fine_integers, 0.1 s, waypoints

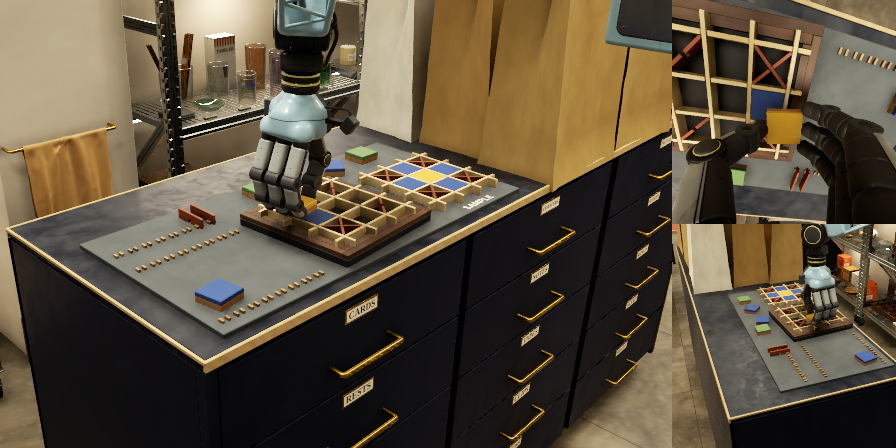R 667 152 83, 0 4 -100, -13 99 4, 43, tips 0 -33 175, 30 31 178, 0 33 178, -30 31 178. Base. Camera -117 997 574, 58 -70 -42, -76 -65 2
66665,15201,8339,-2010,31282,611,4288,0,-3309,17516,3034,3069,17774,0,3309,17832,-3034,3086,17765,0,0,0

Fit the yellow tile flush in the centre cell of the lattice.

65207,7332,7805,-508,31364,493,2846,0,-1181,16895,3034,2045,17564,0,1980,17521,-3034,2091,17557,0,1,-1
